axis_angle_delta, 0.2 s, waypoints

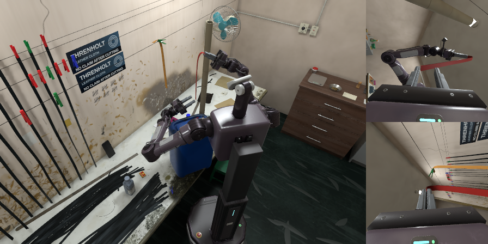R 412 89 1039, 0 88 48, 0 48 -88, 2. L 413 163 714, 0 -85 52, 0 52 85, 38. Base. Camera -798 512 1706, 70 -17 -69, -22 -97 1

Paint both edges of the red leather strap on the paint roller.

right position: 0.0 0.0 0.0; gripper: 0.0
left rotation: 0.60 -0.75 -0.30 0.1
base: 0.0 0.0 0.0
